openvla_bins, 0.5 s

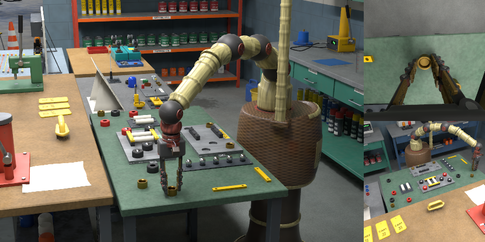R -36 233 1892, 1 95 32, -97 9 -24, 36. Base. Camera 832, 0 -95 -31

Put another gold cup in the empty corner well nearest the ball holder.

128 118 125 128 128 128 54 128 128 128
